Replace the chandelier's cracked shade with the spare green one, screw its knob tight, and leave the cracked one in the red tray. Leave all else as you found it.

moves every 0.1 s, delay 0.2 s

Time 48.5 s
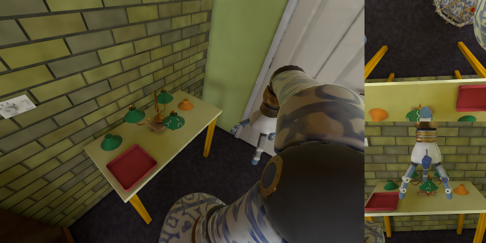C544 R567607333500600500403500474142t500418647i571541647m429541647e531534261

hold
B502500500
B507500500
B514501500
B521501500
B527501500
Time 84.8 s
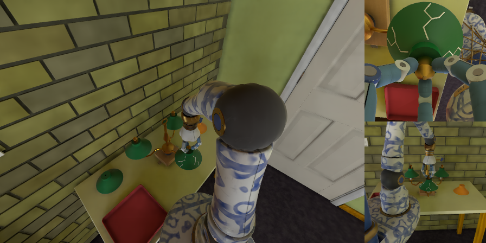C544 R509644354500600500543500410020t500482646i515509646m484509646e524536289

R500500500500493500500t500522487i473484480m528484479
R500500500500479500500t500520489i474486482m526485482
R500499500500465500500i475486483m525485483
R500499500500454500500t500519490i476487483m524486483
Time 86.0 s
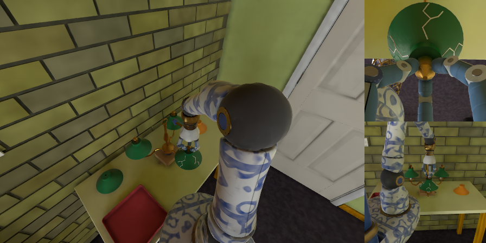C544 R509644354500600500587500549018t500483645i515508645m485509645e527536289

R500499500500445500500
R500499500500445500500
R500499500500445500500
R500499500500444500500
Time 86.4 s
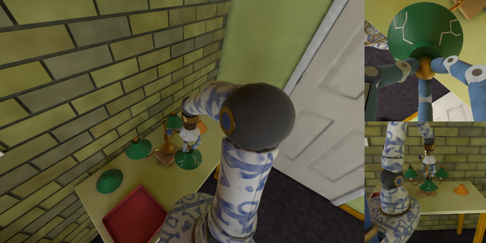C544 R509644354500600500526500597018t500483645i514508645m485509645e527536289

R500500500500445500500
R500500500499445500500
R500500500499445500500i476488485m524487484
R500499500500445500500
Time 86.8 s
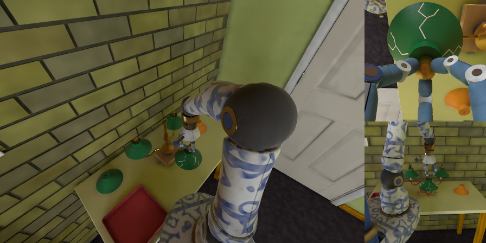C544 R509644354500600500458500591018t500483645i514508645m485509645e528536289

R500499500500445500500
R500499500500444500500
R500500500500445500500
R501499500500445500500
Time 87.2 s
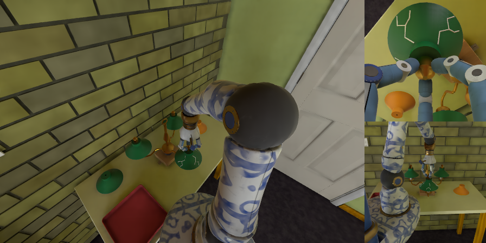C544 R509644354500600500403500523018t500483645i514509645m485509645e529536290

R500499499500445500500
R500499500500445500500
R500500500500445500500
R500500500500445500500
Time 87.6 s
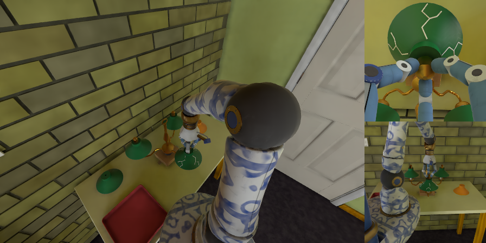C544 R509643354500600500415500447018t500483645i514509645m485509645e529536290

R500499500500445500500
R500499500500444501500
R501499500500450501500
R500499500500458500500e506500501
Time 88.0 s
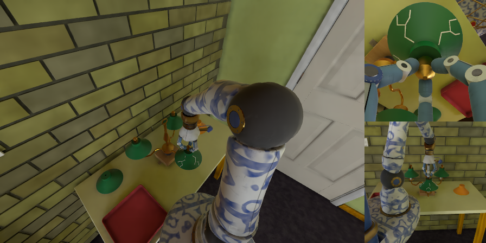C544 R509643354500600500479500402018t500483645i514509645m485509645e530536290

R500499500500470500500
R500500500500485500500
hold
Rt500517491i476489485
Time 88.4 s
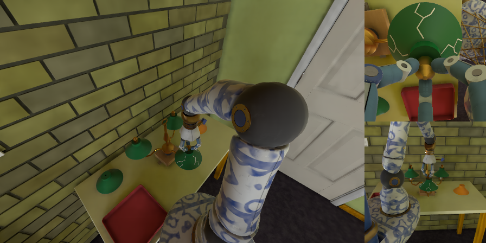C544 R509643354500600500523500403018t500483645i514509645m485509645e532536290

hold
R500497500t500515493i478490487m521488487
R500493500t500513493i480491488m519489488
R500488500t500512494i482492489m518490489e503498494
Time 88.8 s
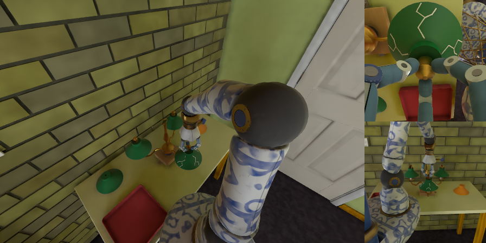C544 R509643354500600500523500403018t500483645i514509645m485509645e532536290

R501483500i483493490m518491490e505498492
R506483504500504500500t500511494i484493491m517492490e505499494
R512487509500509500500t500511495i485493492m516492491e505500499
R518496514500513500500e509502507
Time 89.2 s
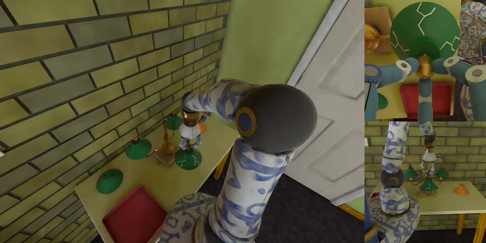C544 R510637355500600500521500402018t500483645i514509645m485509646e533535287

R523506518500516500500t500510495
R525518521500517500500i486493492
R524529524500517500500
R522537526500516500500
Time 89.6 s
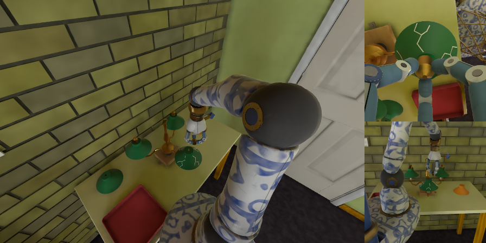C544 R519639362500600500499500400018t500483645i514509645m485509646e539537294

R520540526500514500500
R518542525501512499500
R518543524501512499500
R516545523501511500500
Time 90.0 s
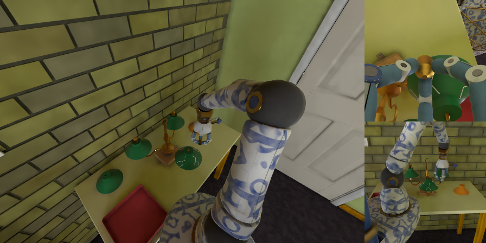C544 R528655372500600499479499402018t500482645i514509645m485509646e546546309

R515546522501510500500
R512547518501508499500
R510548513501507499500
R507547509501505500500
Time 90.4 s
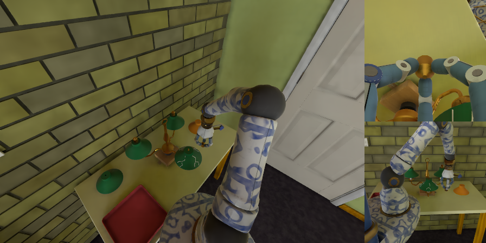C544 R534675381500600499465499406018t500482645i514509645m485509646e550557324

R504543506
R501534503501501500500
R500523501
R500515500
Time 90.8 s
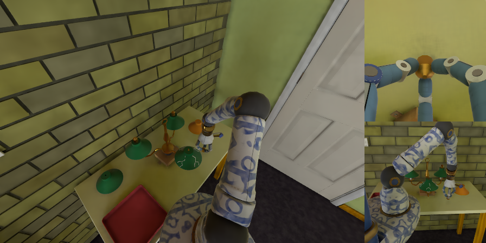C544 R536692384499600499460499408018t500482645i514509645m485509646e551568334

R500511499
R500508499
hold
hold
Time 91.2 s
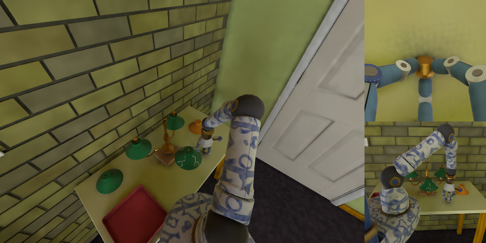C544 R536698384500600500460500408018t500483645i514509645m485509645e551571336

Rt500507497i490494495m512495494
R500500500t500502499i496498498m504498498
Rt500499500i501500500m499500500
R500499500t500499500i501501500m499500500
R499494500t500498500i501501500m499501500
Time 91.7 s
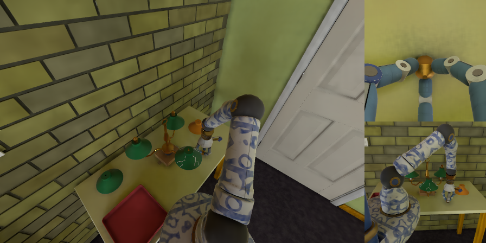C544 R536697384500600500460500408020t500482645i515509645m484509646e551571336

R499488500t500498500i502501500m498501500
R500478500t500494500i505503500m495503500
R501469500t500488501i511506501m489506501
R500458500t500483501i515508501m485508501
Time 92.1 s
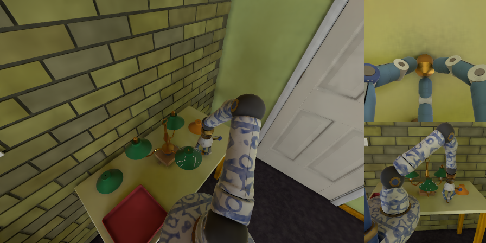C544 R536694384500600500460500408024t500479646i517510645m482510646e551568334

R500450500t500486501i514507501m487508501
R499446498t500491500
R497446497
R494446494m498501500
